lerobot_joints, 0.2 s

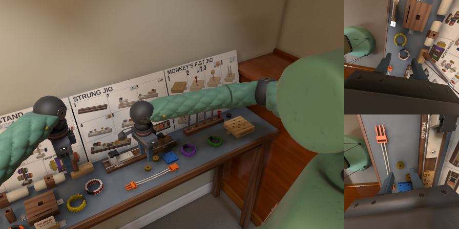R joints 72 36 -81 107 -106 92 -19, 725 -72 82, 1 0 -100, 100 -2 1, 41. L joints 83 48 -82 107 -94 94 -42, 761 213 202, 0 0 -100, 98 -18 0, 54. Torso joints 697. Camera 25 376 871, 62 -52 -58, -65 -76 -2
{"right_j1.pos": 71.5, "right_j2.pos": 35.8, "right_j3.pos": -81.1, "right_j4.pos": 107.3, "right_j5.pos": -105.8, "right_j6.pos": 92.3, "right_j7.pos": -18.8, "right_grip.pos": 38, "left_j1.pos": 82.9, "left_j2.pos": 47.7, "left_j3.pos": -81.7, "left_j4.pos": 106.8, "left_j5.pos": -93.9, "left_j6.pos": 94.2, "left_j7.pos": -41.6, "left_grip.pos": 49, "t1.pos": 696.7}

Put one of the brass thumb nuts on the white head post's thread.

{"right_j1.pos": 70.9, "right_j2.pos": 35.9, "right_j3.pos": -81.0, "right_j4.pos": 107.3, "right_j5.pos": -106.2, "right_j6.pos": 91.8, "right_j7.pos": -17.0, "right_grip.pos": 38, "left_j1.pos": 82.9, "left_j2.pos": 47.7, "left_j3.pos": -81.7, "left_j4.pos": 106.8, "left_j5.pos": -93.9, "left_j6.pos": 94.2, "left_j7.pos": -41.6, "left_grip.pos": 49, "t1.pos": 696.6}
